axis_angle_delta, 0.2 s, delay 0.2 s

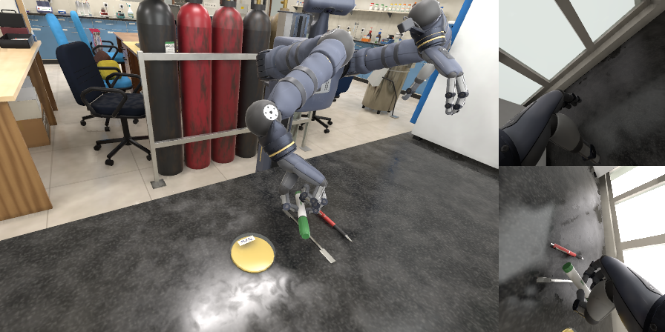R 601 -493 47, 38 -26 -88, 55 83 -1, 5, tips 18 33 106, 18 60 108, 7 45 63, -10 42 56, -22 41 51. L 561 -61 243, 0 0 -100, -100 0 0, 96, tips 15 12 123, 21 -106 124, 4 -106 125, -13 -107 122, -28 -104 102. Camera 866 -823 409, -70 48 -53, 52 85 9

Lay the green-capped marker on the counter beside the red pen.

right position: 1.1 12.0 -0.4; rotation: 0.01 0.02 1.00 23.8; gripper: 0.0; thumb: 0.0 0.4 -0.2; index: 0.1 -0.7 -0.4; ring: 0.0 0.0 0.0; little: 0.1 0.0 0.0
left position: 0.0 0.0 0.0; rotation: -0.72 -0.69 -0.06 0.1
